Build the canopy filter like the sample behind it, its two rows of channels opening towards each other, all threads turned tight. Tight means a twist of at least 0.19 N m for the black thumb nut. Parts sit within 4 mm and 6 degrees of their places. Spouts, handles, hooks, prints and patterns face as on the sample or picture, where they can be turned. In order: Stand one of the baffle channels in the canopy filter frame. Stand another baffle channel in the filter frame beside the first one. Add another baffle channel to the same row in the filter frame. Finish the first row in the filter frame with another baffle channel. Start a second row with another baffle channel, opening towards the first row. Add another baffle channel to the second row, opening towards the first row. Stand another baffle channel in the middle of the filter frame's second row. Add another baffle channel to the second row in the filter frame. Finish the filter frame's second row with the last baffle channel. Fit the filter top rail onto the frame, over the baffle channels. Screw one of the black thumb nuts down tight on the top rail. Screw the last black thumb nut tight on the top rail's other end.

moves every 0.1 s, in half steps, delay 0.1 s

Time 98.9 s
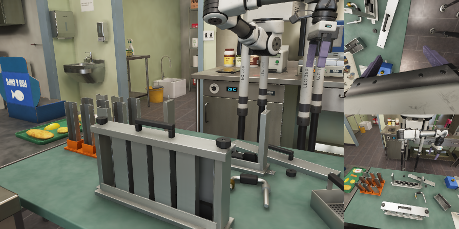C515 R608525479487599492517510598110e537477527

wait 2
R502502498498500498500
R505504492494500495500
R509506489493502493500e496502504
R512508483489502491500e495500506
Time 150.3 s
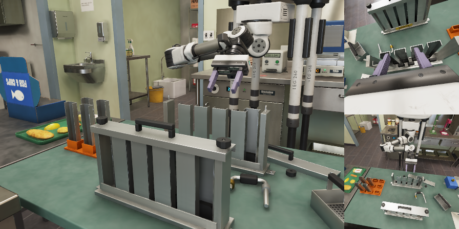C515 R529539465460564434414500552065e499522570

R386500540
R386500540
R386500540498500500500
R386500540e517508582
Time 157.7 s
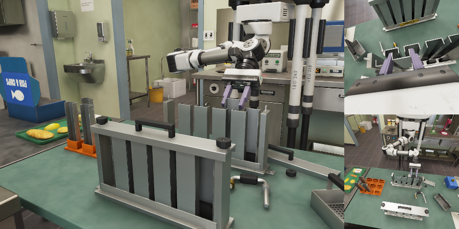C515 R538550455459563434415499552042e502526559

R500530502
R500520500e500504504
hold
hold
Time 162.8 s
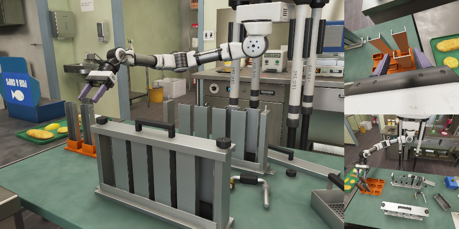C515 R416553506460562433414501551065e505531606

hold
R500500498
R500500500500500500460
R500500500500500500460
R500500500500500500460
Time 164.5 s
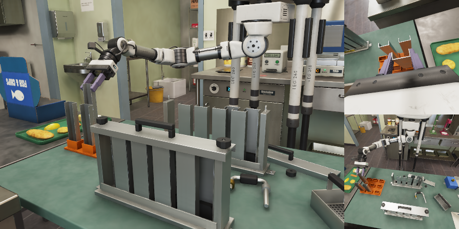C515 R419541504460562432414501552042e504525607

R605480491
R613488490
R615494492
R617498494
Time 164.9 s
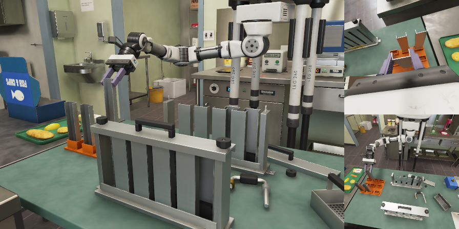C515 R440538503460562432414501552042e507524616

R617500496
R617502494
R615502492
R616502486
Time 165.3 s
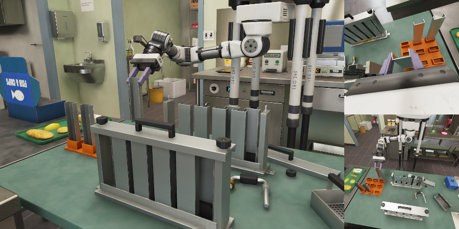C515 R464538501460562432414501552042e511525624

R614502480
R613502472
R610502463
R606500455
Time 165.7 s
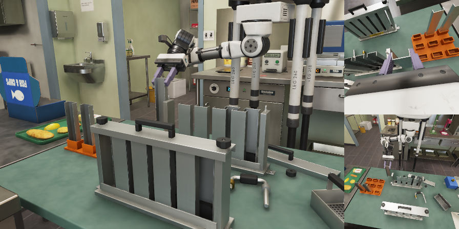C515 R487539496460562433414501552042e511526623

R601500445e466490429
R596502434e462486410
R589504425e463488390
R585506421e468492379
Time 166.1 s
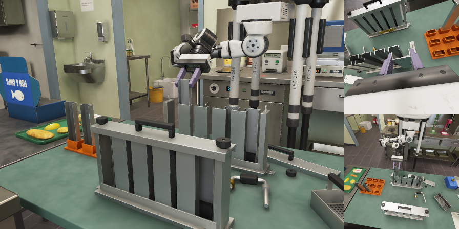C515 R506539484460562433414501551042e505525610

R577510418e477490374
R573518420
R562522433
R546522452
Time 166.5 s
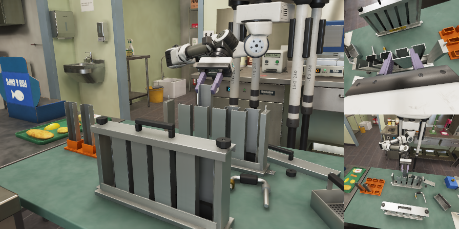C515 R522541468460562433414501551042e499523585

R524514476
R509506493
hold
hold
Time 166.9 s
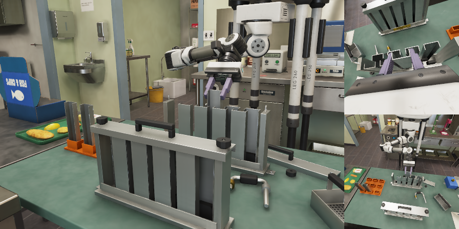C515 R526544463460562432414501551042e499525576

R498516498
R498532496502502502500
R498542496
R500542498
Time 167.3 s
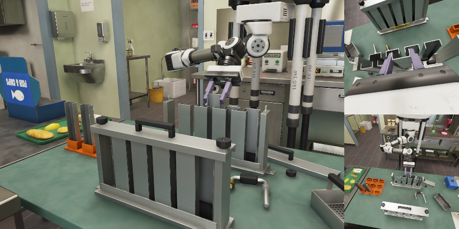C515 R526548463459562433415500552042e500526576

R500538502
R502532502
R502520502
R500508500
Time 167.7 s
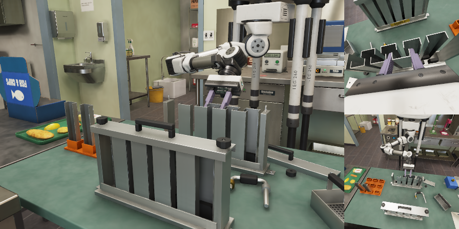C515 R526555463459562433415500552042e500530576

hold
hold
R500502500502500500510
R500502500502500500505
hold
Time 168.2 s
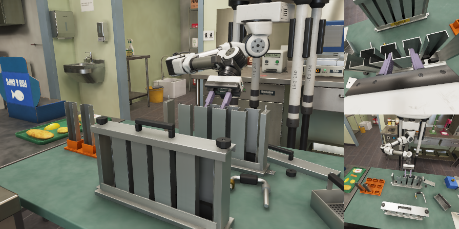C515 R526555463459562433415500552042e501531576

hold
hold
hold
R505490508
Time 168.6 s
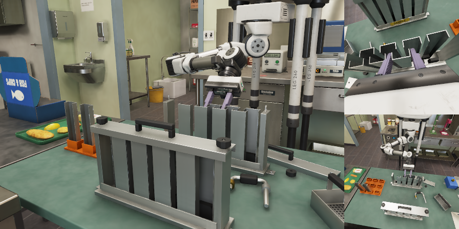C515 R526556463459563434415499552047e501531576

R514472521e495480508
R517446532e493466509
R511422533e491454513
R477426528500500500518e493466534
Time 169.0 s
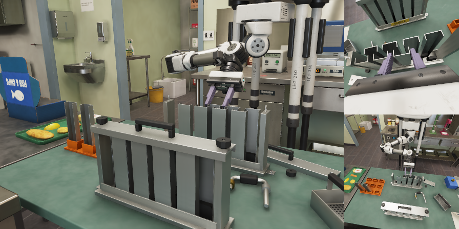C515 R528550467459563434415499552047e500527577

R430450520e496482564
R392478517e503498581
R378492516e507506583
R378498516498500500500e512510571
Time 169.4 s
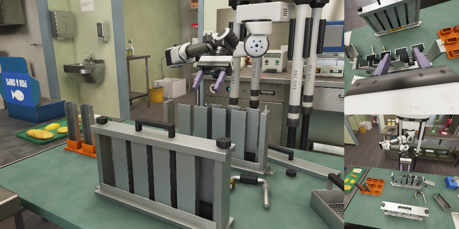C515 R517540471459563434415499552065e499523588

R378500516e513508559
R380502516e512506551
R380502516e509500539
R380502516
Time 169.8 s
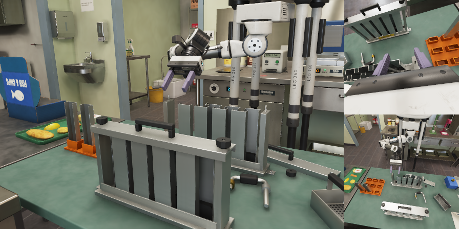C515 R493539475459562433415500552065e502524600

R378502516
R380504516
R380510516
R382514516
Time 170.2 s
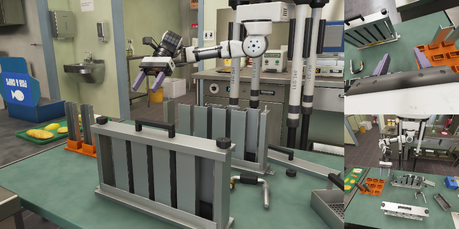C515 R468540479459562433415500552065e503524605

R382516516
R382516516500500500500
R382518516
R394516513
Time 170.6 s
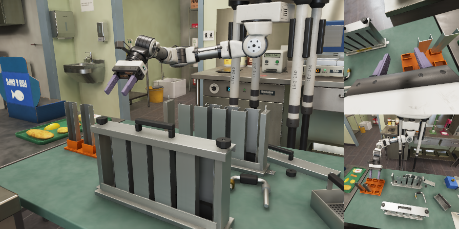C515 R444542482460562433414500552065e502524603

R415514511498500500500
R443508507
hold
R494500499
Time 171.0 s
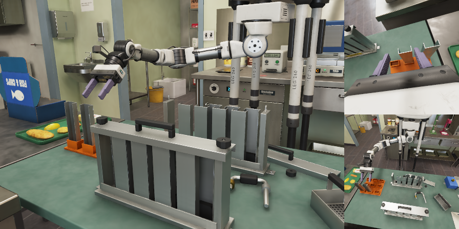C515 R428545485460562432414501551065e501525597

hold
R500500500
R500502498
R497512494
R491524485
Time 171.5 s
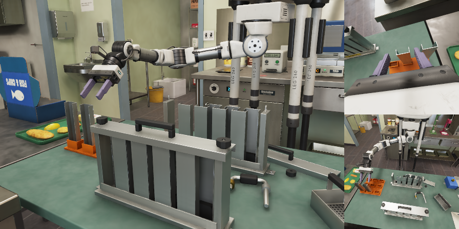C515 R426545485460562432414501552065e501525597

R488534481
R488538479
R488536479
R490532481
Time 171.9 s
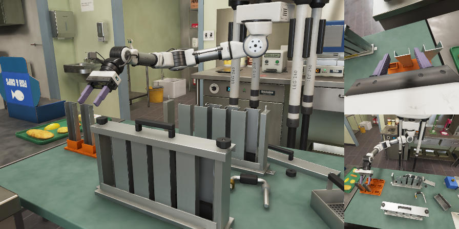C515 R424551481460562432414501552065e501527592

R493520489
hold
hold
R500500500500500500460
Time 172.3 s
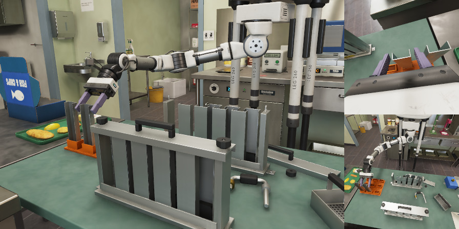C515 R422555479460562432414501552065e501529589

R500500500500500500460
R500500500500500500460
R500500500500500500460
R500500500500500500460
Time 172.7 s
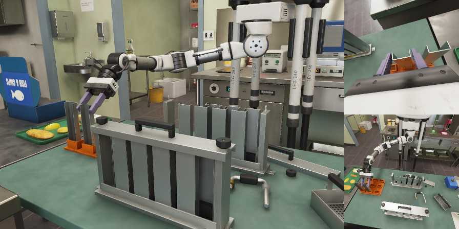C515 R422555479460562432414501552045e501529589

R500500500500500500490
R500498500500500500490
R500484500500500500490
R500466500
R500454500
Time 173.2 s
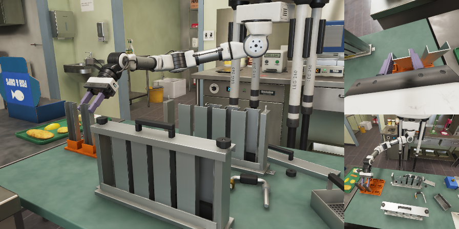C515 R422554479460562432414501552042e501529589

R502452500
R512454503
R525456508
R551460516
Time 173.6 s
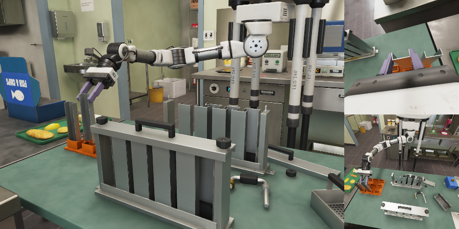C515 R423545479460562432414501552042e500524590

R574468522
R594480530
R604488533
R607494535
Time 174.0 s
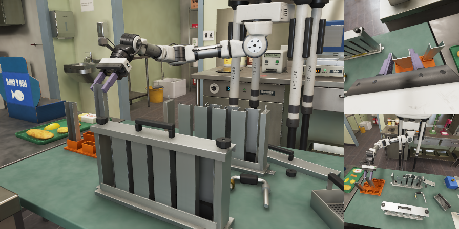C515 R436539483459561432415501552042e501522600

R609498536
R607500535
R608502533
R610502532
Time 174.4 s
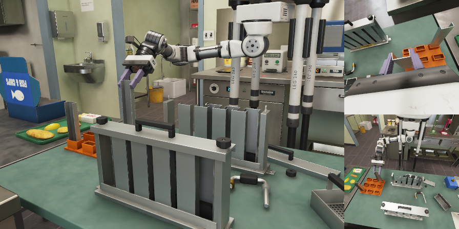C515 R458538490459561432414501552042e506523614

R610502528
R611500520
R610500509e507500515
R605500493e495496492
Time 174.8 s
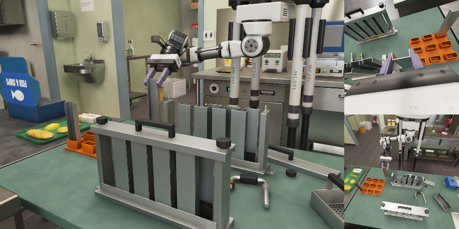C515 R480538495460562432414501552042e510526622

R594502478e484496471
R586504453e471500439
R580506435e463496415
R571514420e463498392
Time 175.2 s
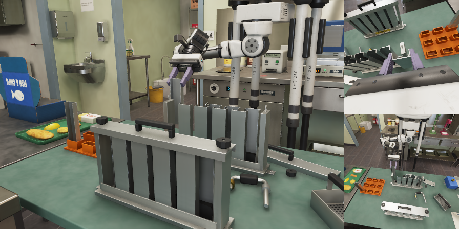C515 R499539491460562433414501552042e507525616

R559520417e469500391
R546522428e480508406
R535522445e488508431
R519514469
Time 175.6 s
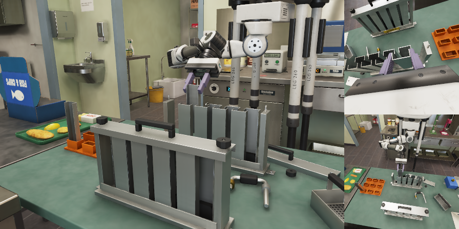C515 R512542475460562433414501552042e501525595

hold
hold
hold
hold
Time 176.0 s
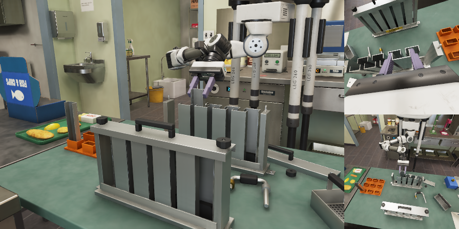C515 R514544471460562433414501552042e500526591

R496516498500500502500
R494530497
R496540498500502502500
R500540500
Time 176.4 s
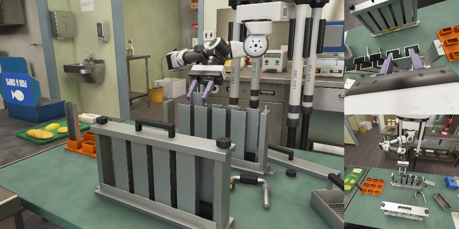C515 R513548471459561433414500552042e501527591

R502538500
R500530500
R500518500
hold
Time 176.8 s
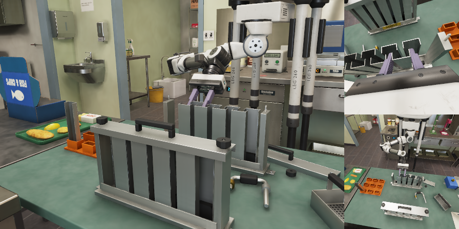C515 R513555471458561433415500552042e502532591

hold
hold
R500500500500500500510
R500500500500500500505
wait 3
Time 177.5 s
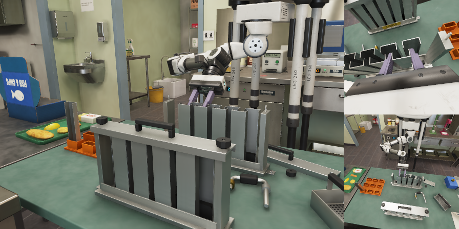C515 R513555471458561433415500552049e502533592

hold
R505492508
R512474521
R517450532e494466518
